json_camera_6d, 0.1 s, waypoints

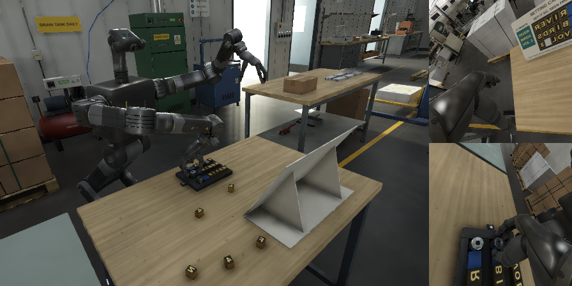R -93 122 1087, 3 90 43, -98 11 -16, 31, tips 15 24 124, 24 70 126, 6 70 125, -10 40 66, -22 39 59. L 181 -308 1246, 4 90 42, -88 -17 45, 96, tips 15 12 123, 21 -106 124, 4 -106 125, -13 -107 122, -28 -104 102. Base. Camera 612, -4 -91 -42
{"right": {"position": [-0.093, 0.122, 1.087], "rotation": [0.196, 0.413, -0.889, -0.980, 0.114, -0.163], "gripper": 0.031, "thumb": [0.015, 0.024, 0.124], "index": [0.024, 0.070, 0.126], "middle": [0.006, 0.070, 0.125], "ring": [-0.010, 0.040, 0.066], "little": [-0.022, 0.039, 0.059]}, "left": {"position": [0.181, -0.308, 1.246], "rotation": [-0.478, 0.390, -0.787, -0.878, -0.173, 0.447], "gripper": 0.096, "thumb": [0.015, 0.012, 0.123], "index": [0.021, -0.106, 0.124], "middle": [0.004, -0.106, 0.125], "ring": [-0.013, -0.107, 0.122], "little": [-0.028, -0.104, 0.102]}, "base": [0.000, 0.000, 0.000]}

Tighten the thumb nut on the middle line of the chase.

{"right": {"position": [-0.093, 0.122, 1.087], "rotation": [0.184, 0.412, -0.892, -0.982, 0.109, -0.152], "gripper": 0.023, "thumb": [0.015, 0.028, 0.125], "index": [0.024, 0.064, 0.126], "middle": [0.006, 0.065, 0.125], "ring": [-0.010, 0.040, 0.066], "little": [-0.021, 0.039, 0.060]}, "left": {"position": [0.181, -0.308, 1.246], "rotation": [-0.470, 0.389, -0.792, -0.882, -0.173, 0.438], "gripper": 0.096, "thumb": [0.015, 0.012, 0.123], "index": [0.021, -0.106, 0.124], "middle": [0.004, -0.106, 0.125], "ring": [-0.013, -0.107, 0.122], "little": [-0.028, -0.104, 0.102]}, "base": [0.001, 0.000, 0.000]}
